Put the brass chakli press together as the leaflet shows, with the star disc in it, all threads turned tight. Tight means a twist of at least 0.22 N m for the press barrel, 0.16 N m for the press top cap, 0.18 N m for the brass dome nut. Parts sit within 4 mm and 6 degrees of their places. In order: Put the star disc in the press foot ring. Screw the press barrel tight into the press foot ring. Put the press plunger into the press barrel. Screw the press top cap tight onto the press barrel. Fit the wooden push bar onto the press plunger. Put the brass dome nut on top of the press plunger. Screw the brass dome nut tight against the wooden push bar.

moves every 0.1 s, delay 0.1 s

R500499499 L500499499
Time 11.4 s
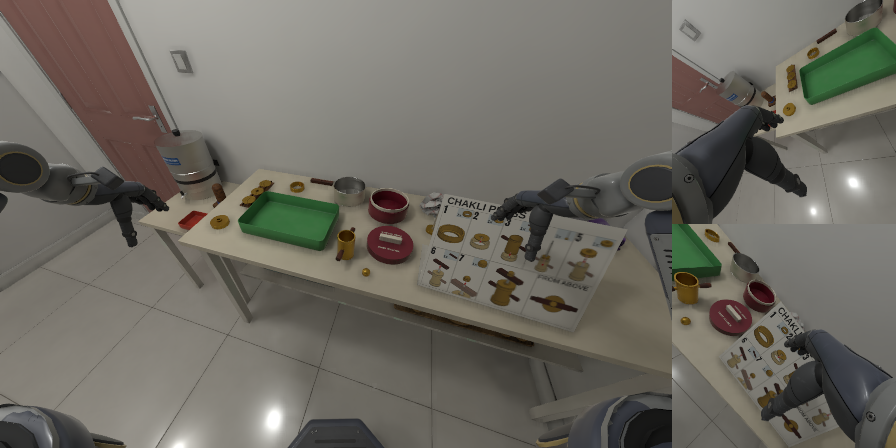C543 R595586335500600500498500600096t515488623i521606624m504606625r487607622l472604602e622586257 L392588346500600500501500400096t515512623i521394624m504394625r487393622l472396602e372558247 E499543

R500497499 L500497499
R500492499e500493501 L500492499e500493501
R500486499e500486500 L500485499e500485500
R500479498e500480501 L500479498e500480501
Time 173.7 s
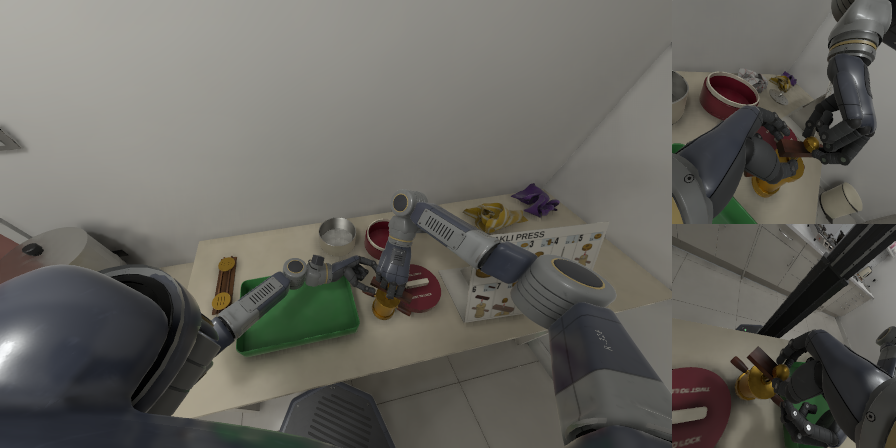C549 R540646321500600500472500404020t516530624i523565625m506566625r490540565l479539558e586583287 L529652327583530453451500413039t515480624i524426625m506426625r490460566l478461560e424628269 E520549

R500500498500520500500t502526490i499488496m500484494r500500497l501500497
R500499498501539500500t501522492i499490497m500485495r500500497e527511479
R501500498501548500500m500486495r500500497l500500498
R501500498500549501500t501522492i498492497r500500497l500500498e534517465
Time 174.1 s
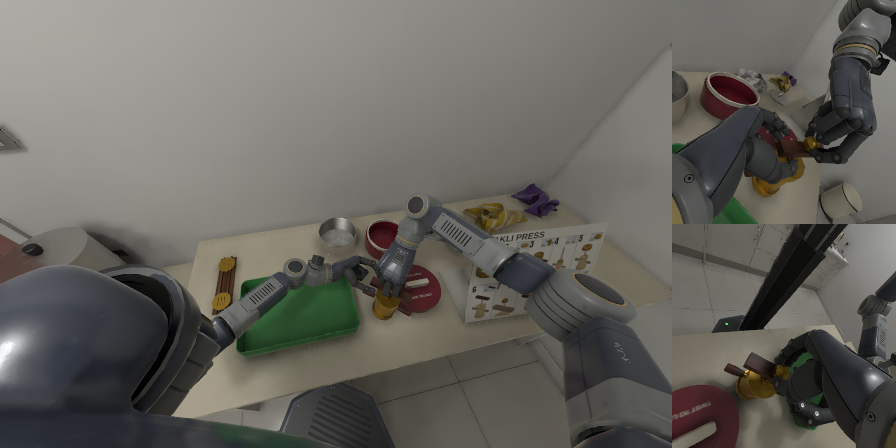C549 R540647321501600500437500422018t516531623i524563624m506566625r490540561l479539555e592586282 L529653327583530453451500413039t515480624i524426625m506426625r490460566l478461560e424628269 E520549

R501500498500549501500
R500500498500549500500t502524491i499491497m500485494r500501497l500501498e528516459
R500500499500550499500
R500500499500549500500
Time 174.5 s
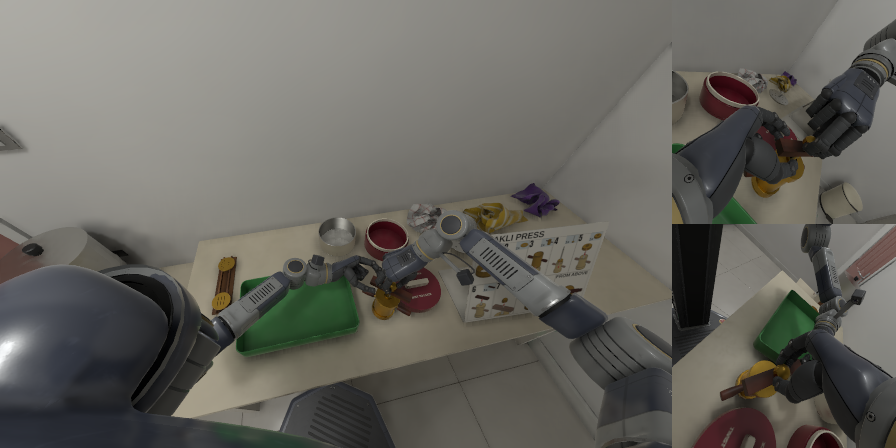C549 R540647321500600500401500486018t515531623i524563624m506566625r490541558l479540553e605594266 L529652327583530453451500413039t515480624i524426625m506426625r490460566l478461560e423628270 E520549

R500500499500548500500r499501499l500501499e515511463
R501500499500548500500t502522492i498492498
R501500499500546500500
R500501498500545500500m499486495r500501499
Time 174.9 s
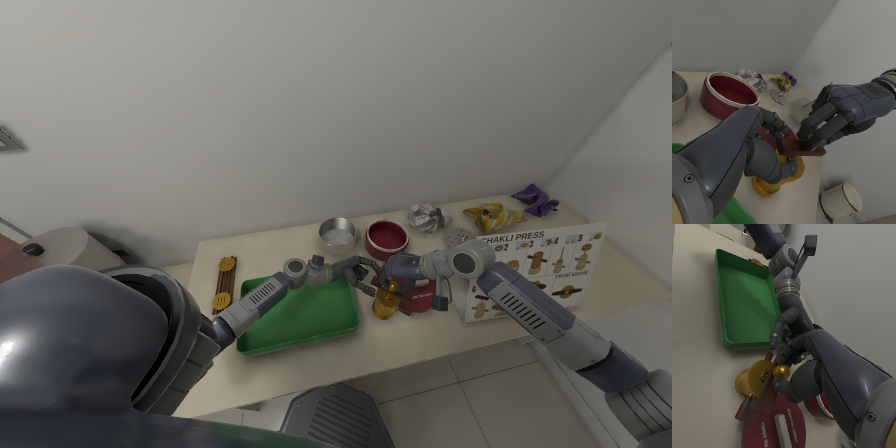C549 R540647321500600500417500555019t516531623i524563624m507566625r490542557l478541551e612599250 L529653327583530453451500413039t515480624i524426625m506426625r490460566l478461560e424628270 E520549

R500501498500546499500t501521493
R500500499500548499500t501520493r500501499
R500500500500550500500i499493498
R501500500500551500500t501519494m499487495
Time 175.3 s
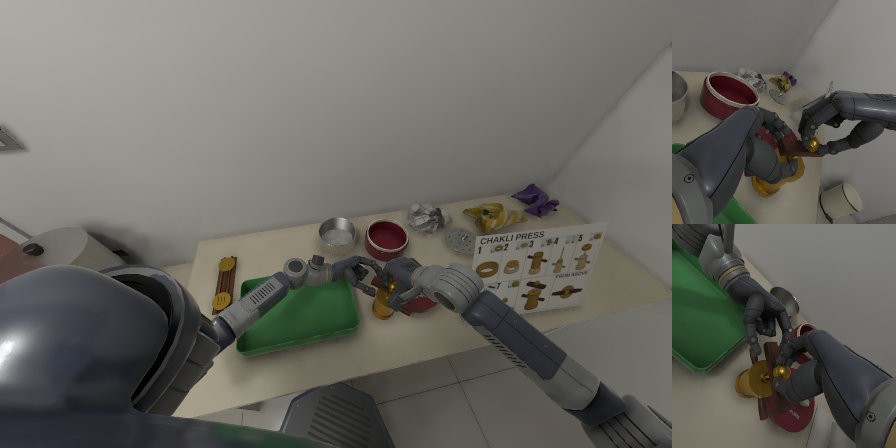C549 R540647320500600500472500596019t515531623i523563624m507566625r490543556l478541551e606609243 L529653327583530453451500413039t515480624i524426625m506426625r490460566l478461560e424628270 E520549

R501500500500550499500e460524519
R501500500500550499500
R501501500500550499500e462509532
R501501499499549499500t501514496i499496499m500489496
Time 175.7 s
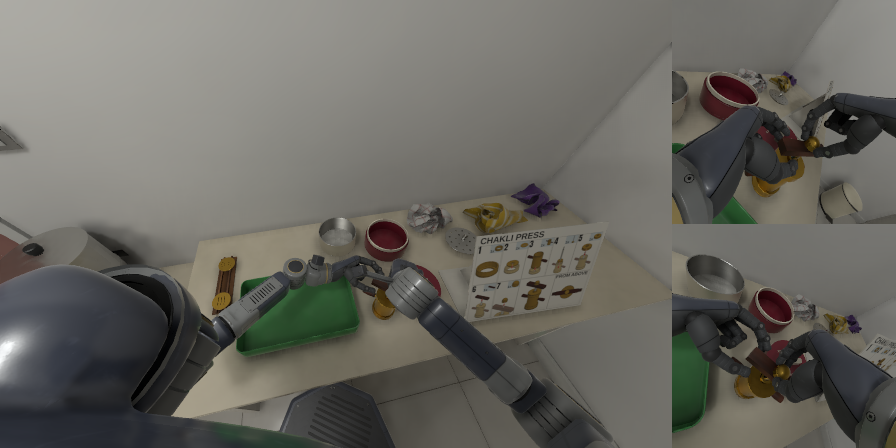C549 R540646321499600500546500589019t515531624i524563624m506566625r490543556l478541551e589621249 L529652327583530453451500413039t515480624i524426625m506426625r490460566l478461560e424628270 E520549

R501500498500534499500m500490496
R501500498500514500500t501516495i499495499m500489496
R502500498500503500500t501519494i499493498m499488495
hold
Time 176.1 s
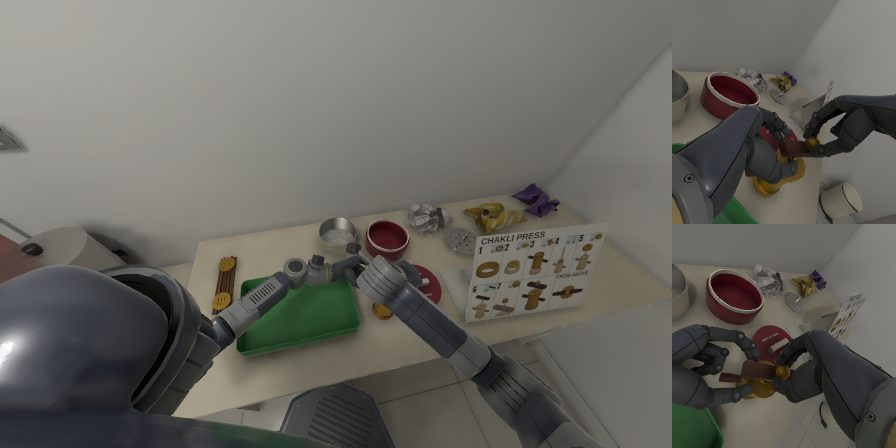C549 R540646320500600500577500564019t516530624i524564625m507566625r490543556l478541551e578622258 L529652327583529453451500413039t515480624i524426625m506426625r490460566l478461560e424628269 E520549

Rt501518494i499494498
hold
Rt500513496i499496499m500491497
R501501499t500504499i500499500m500497499
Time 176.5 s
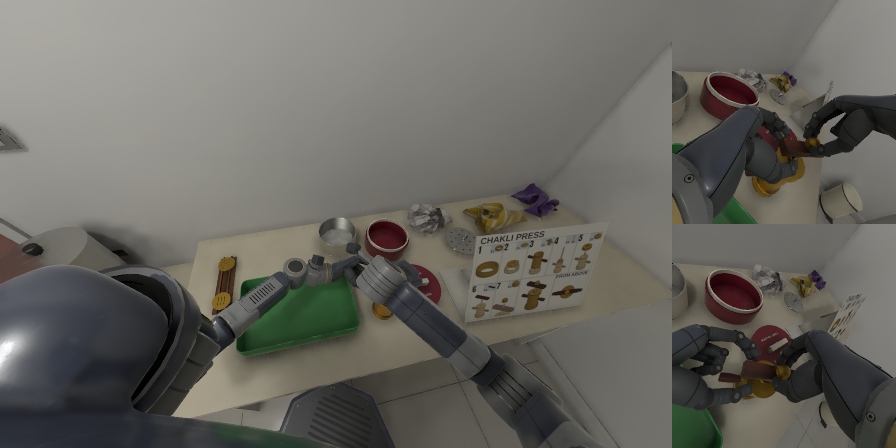C549 R540646321500600501577500564019t516531624i524563625m506566625r490543556l478541551e578622258 L529652327583530453451500413039t515480624i524426625m506426625r490460566l478461560e424628270 E520549

R501500498t500499500i500501500m500501500
R501495498499498500500t500498500i500502500m500502500
R501491498499491500500t500497500i500503500m500503500
R501493499500474500500t500495500i500504500m500504500r500500501e521497488
R500497499501459501500t499492500i500507500m500505500r500497503l500499504e533496475
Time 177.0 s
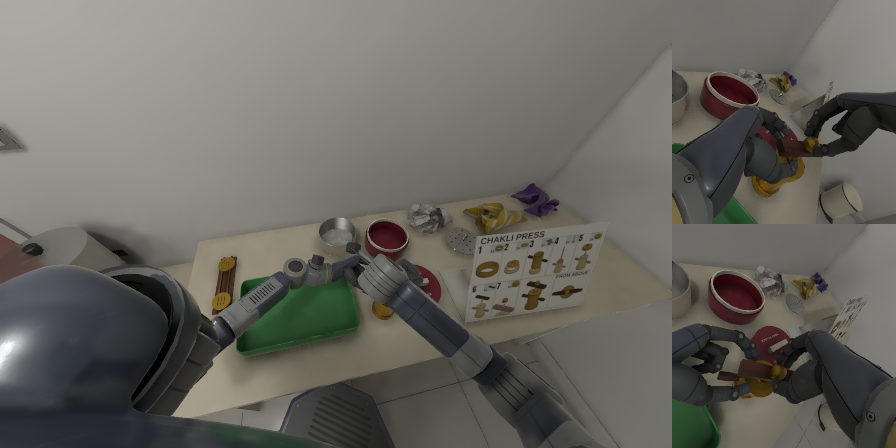C549 R540645320500600499573500568025t516528624i524567625m506568625r490543556l478541551e579621258 L529652327583529453451500413039t515480624i524426625m506426625r490460566l478461560e424628270 E520549

R501499499500453501500m500504500r500498506l500499503
R501499499500451500500r500499504l501498506e537489472
R500499499501451500500r500500503l501499504
R499500499500451501500r500500502l501499504e538475485
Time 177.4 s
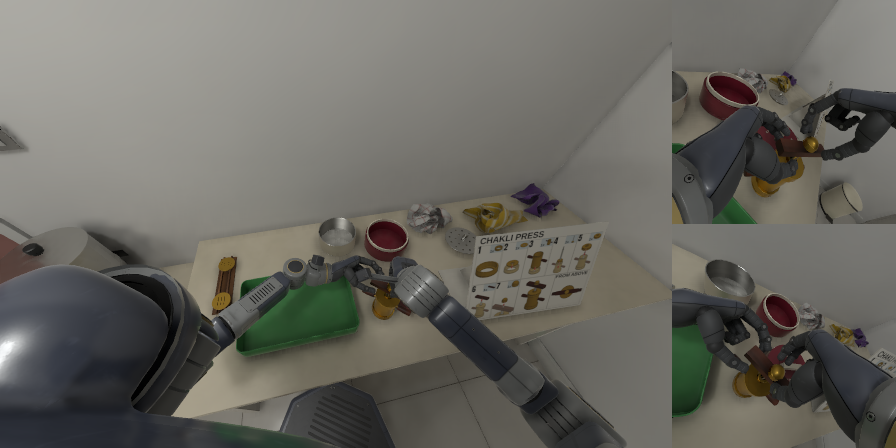C549 R540644321501600499515501599038t515520624i524573625m506574625r490540561l478540555e594619248 L529652327583530453451500413039t515480624i524426625m506426625r490460566l478461560e423628270 E520549

R500500499500451501500r500500502
R501499500500452501500r500500502
R501499500500453501500r500500502l500500501
R500498500500453501500r500500502
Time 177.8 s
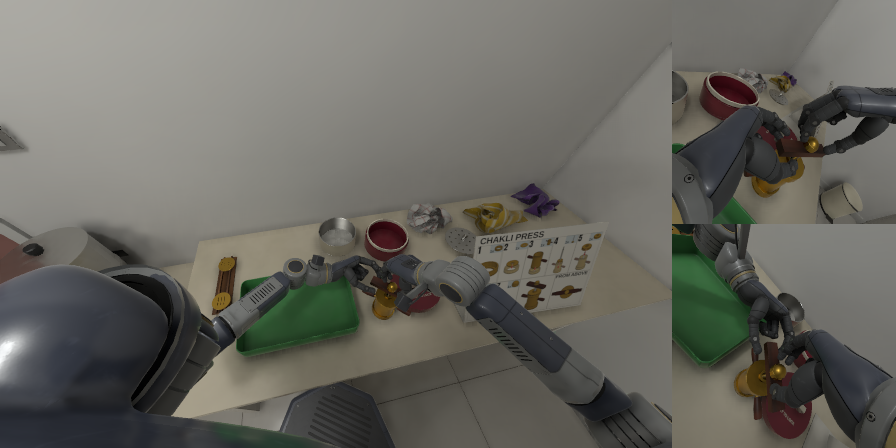C549 R540645320501600499445501583039t515520624i524574625m506574625r490540564l479539559e608606244 L529653327583530453451500413039t515480624i524426625m506426625r490460566l478461560e424628270 E520549

R500498501500452501500
R500499501500451501500r500500501
R499499500500451501500
R499499499500451501500
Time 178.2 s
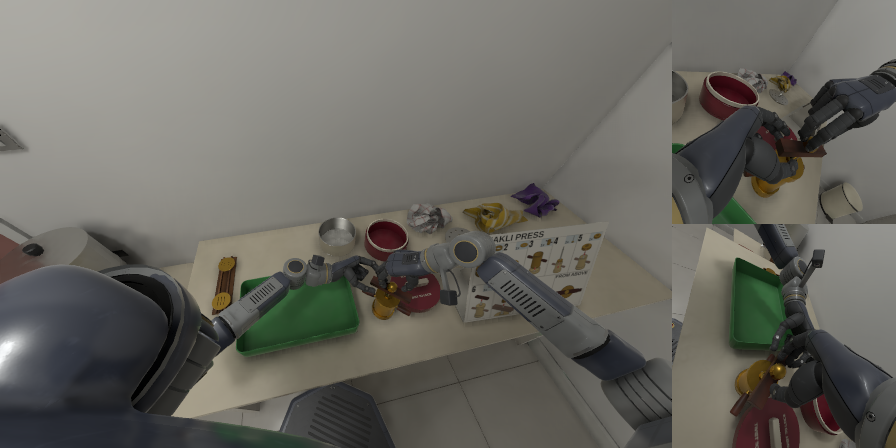C549 R540645321501600499403501526039t515520624i524574625m506574625r490540566l479539560e611597255 L529653327583530453451500413039t515480624i524426625m506426625r490460566l478461560e423628270 E520549

R499499499500451500500
R499499499501451500500e475482542
R499499500501451500500
R500499500500452500500
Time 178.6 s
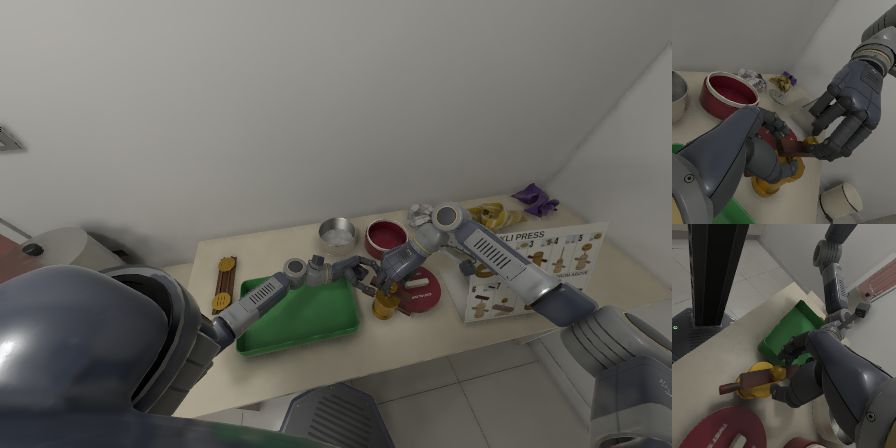C549 R540644321500600500411500454039t515520624i524574625m506574625r490540566l479539560e602591272 L529652327583530453451500413039t515480624i524426625m506426625r490460566l478461560e423628269 E520549

R500499499500452500500e466482533
R500500499500455500500
R500500499500472500500
R500500498500490500500
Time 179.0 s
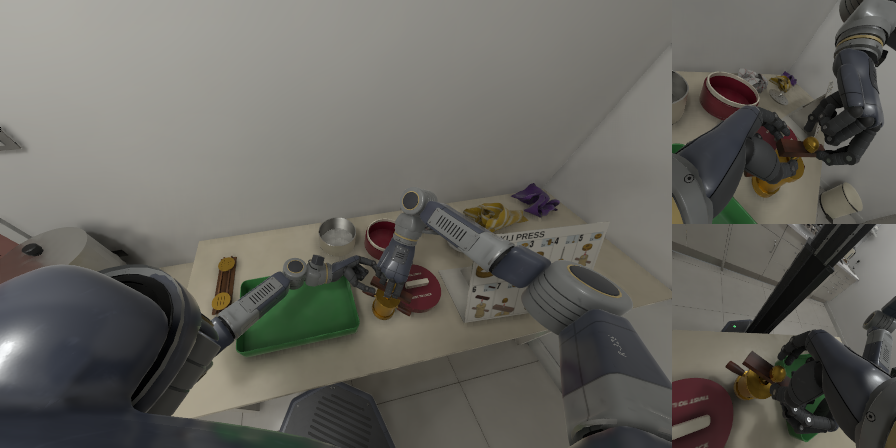C549 R540644321500600500463500407039t515520624i524574625m506574625r490540566l479539560e588583285 L529652327583530453451500413039t515480624i524426625m506426625r490460566l478461560e424628269 E520549

hold
hold
R501499499
hold
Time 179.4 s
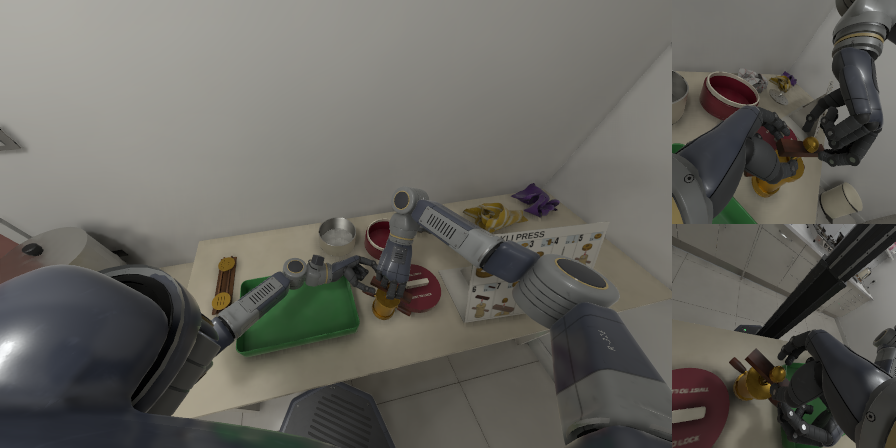C549 R540644321500600500472500404039t515520624i524574625m506574625r490540566l479539560e586583287 L529652327583530453451500413039t515480624i524426625m506426625r490460566l478461560e423628269 E520549

hold
hold
R501499499
hold
hold
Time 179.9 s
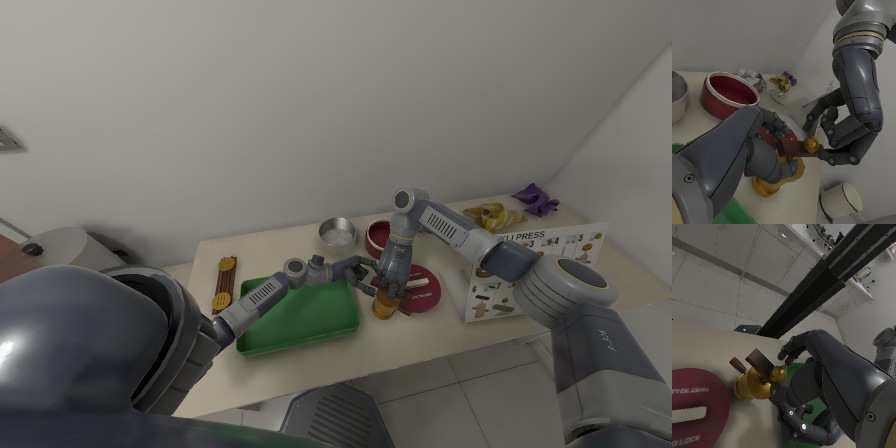C549 R540644321500600500472500404039t515520624i524574625m506574625r490540566l479539560e586583287 L529652327583530453451500413039t515480624i524426625m506426625r490460566l478461560e424628269 E520549

hold
R499505499t500508500i500492500m500492500
R499509499t500504500i499499500m500498500
R500507498t501516497i499493499m500492498r500500498l500500498
Rt500503500i500496500m500495500r500500501l501500500
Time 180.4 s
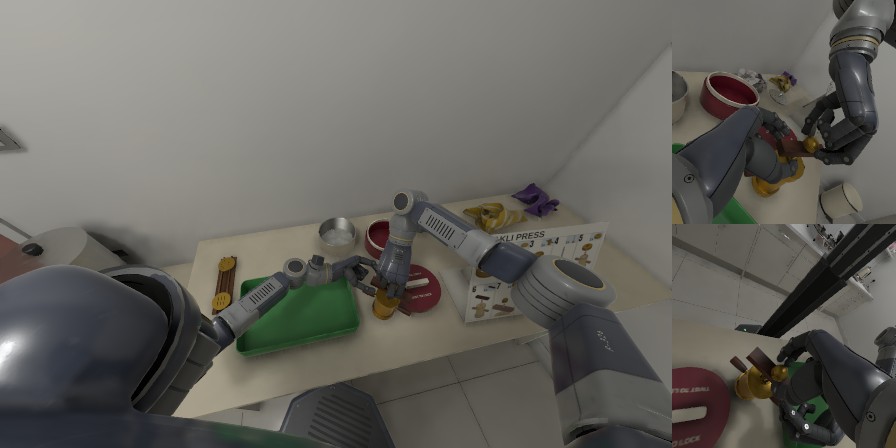C549 R540646321500600500472500404030t515524624i524569625m506569625r490540566l479539560e586584287 L529652327583530453451500413039t515480624i524426625m506426625r490460566l478461560e424628269 E520549

Rt500498501i500497501r500500501
Rt500495501i500497501m500502501l500500501
Rt501508498i500497499m500497498r500500499
Rt502523493i499490496m500489495r500500497l500500498
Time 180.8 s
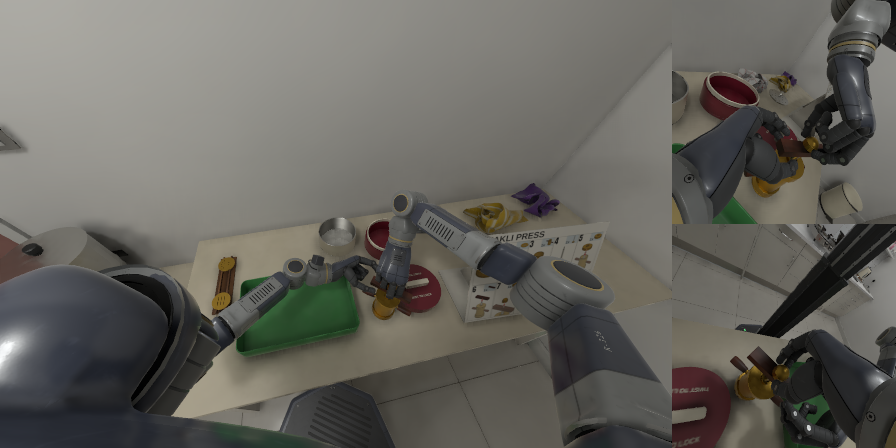C549 R540646321500600500472500404026t515525624i524566626m506566626r490540566l479539560e586584287 L529652327583530453451500413039t515480624i524426625m506426625r490460566l478461560e424628269 E520549

Rt503531489i498487495m500484494
R500499499500503500500r500500497l501501497
R499499499500521500500i498488496m499484494r500500497l501501497e513503491
R500499498501539500500t501526490r500500497
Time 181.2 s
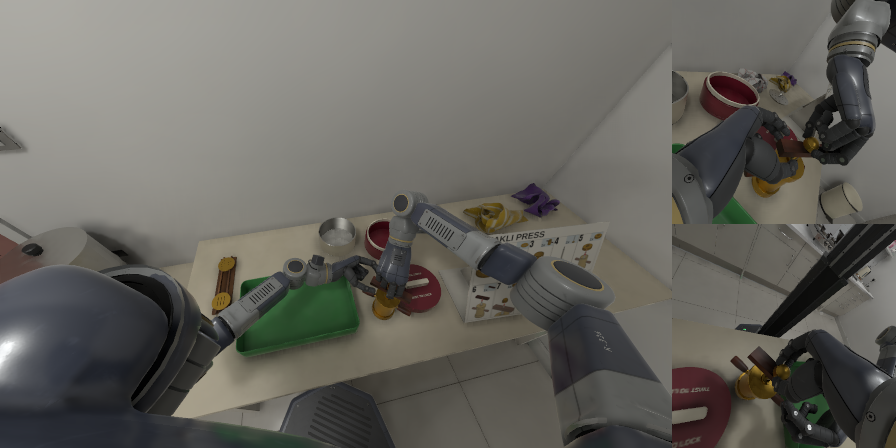C549 R540647321500600500470500405018t516531624i523563624m506566625r490540563l479539557e586584286 L529652327583530453451500413039t515480624i524426625m506426625r490460566l478461560e423628269 E520549

R501500498500547500500t501523491i499490497m500486494r500500497l500500498
R501500498500549500500t501521492i499491498m500487495r500500497l500500498e532517466
R501500498500550500500t501522492l500500498
R500500498500549500500t501521493i498492498r500501498l500501498e528516459
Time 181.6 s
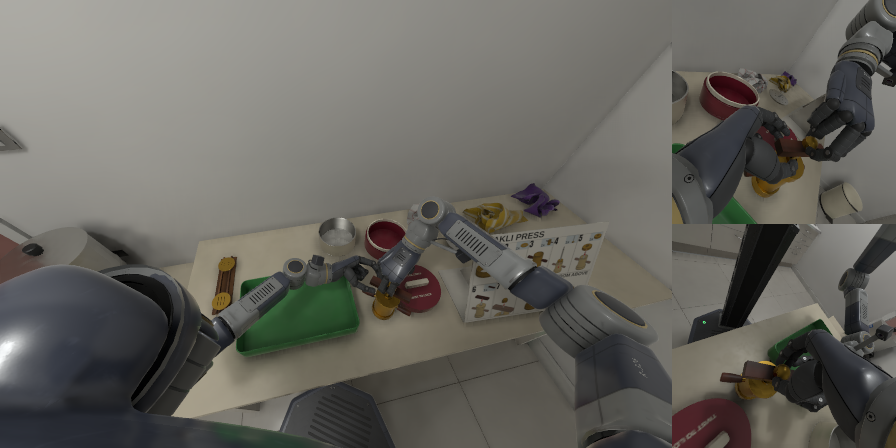C549 R540647321500600500418500443018t516531624i524562624m506566625r490540559l479540554e599590275 L529653327583530453451500413039t515480624i524426625m506426625r490460566l478461560e423628269 E520549

R500500499500549500500t501519494i498493498m500488496r500501498l500501498
R500500499500549500500t500516495i499494498m501490497
R501500499500549500500t500515495i499495498r499501499l500501499e515510463
R501500499500547499500t500513496i499496498m500491496l500501499
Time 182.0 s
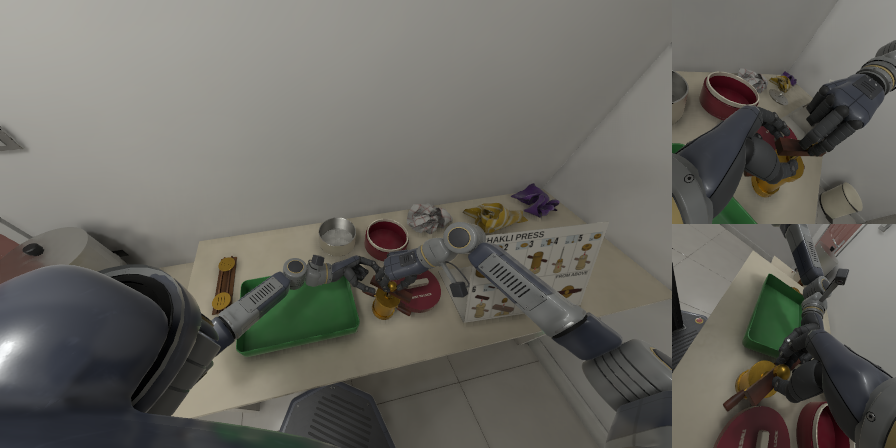C549 R540647321500600500401500514019t516530624i523562625m506566625r490541557l478541552e609598257 L529653327583530453451500413039t515480624i524426625m506426625r490460566l478461560e424628270 E520549

R501501499500546499500t500512496r500502499
R500501498500545500500t500513496m499489496
R500500498500546500500t501516495i499493498m500488496
R500500499500548499500t502521493i499491498m500486495
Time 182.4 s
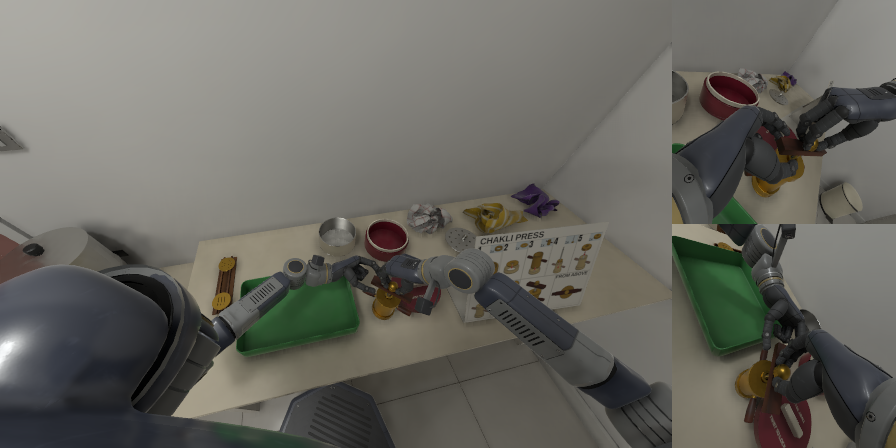C549 R540647320500600500433500574019t515530624i523563624m506566625r490543556l478542551e611603245 L529653327583530453451500413039t515480624i524426625m506426625r490460566l478461560e424628270 E520549

R500500500500550499500t502522492i499491497m500485494
R500500501500550499500t502521492
R501500500500550499500t502520493i498492497m499486494
R501500500500550499500e461517525
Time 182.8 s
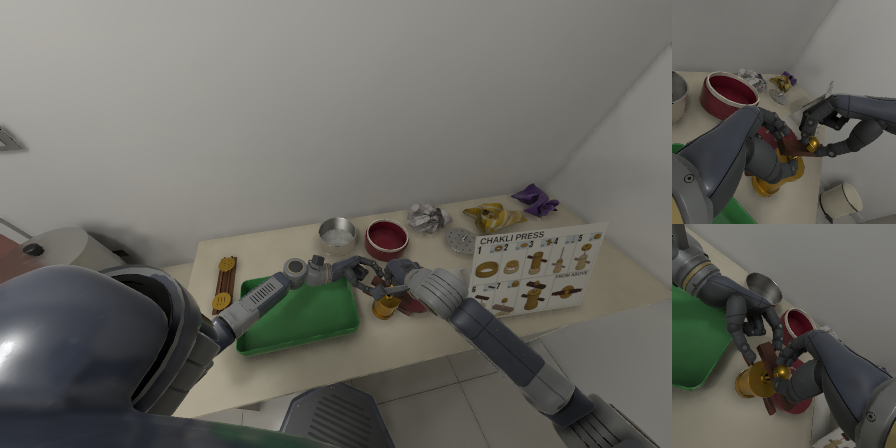C549 R540647321500600500500500600018t515531624i524562624m507566625r490543556l478542551e597617244 L529653327583530453451500413039t515480624i524426625m506426625r490460566l478461560e424628270 E520549

R501500499500550499500t501519494i499493498m499487495
R501500499500549499500e464503533
R501500498500534499500
R501500498500514499500
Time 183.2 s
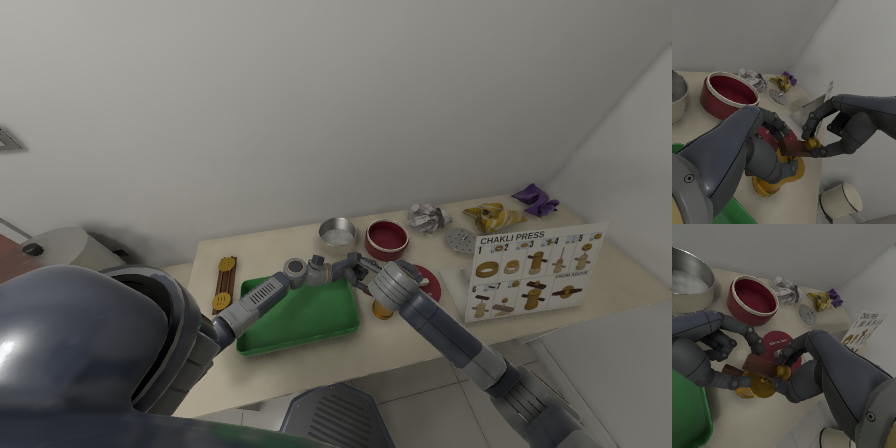C549 R540647321500600500568500573018t516530624i524562624m506566625r490543556l478542551e581622256 L529652327583529453451500413039t515480624i524426625m506426625r490460566l478461560e424628270 E520549

R501500498500503500500t501518494i498494498
hold
Rt501517494
hold
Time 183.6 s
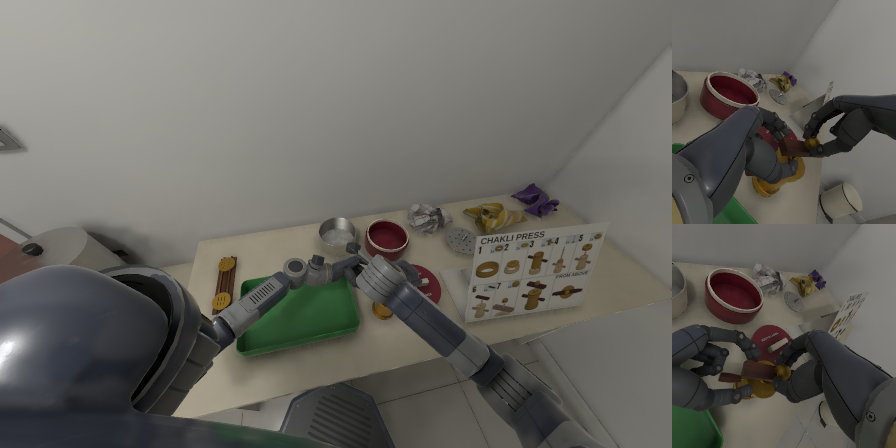C549 R540647321500600500577500564018t516530624i523562624m506566625r490543556l478542551e578622259 L529652327583530453451500413039t515480624i524426625m506426625r490460566l478461560e424628270 E520549

Rt501514496i499495499m500490497
Rt500506499i500498500m500496499
Rt500499500i500501500m500501500
Rt500498500i500502500m500502500
Rt500497500i500503500m500503500
Rt499497500i500504500m500504500
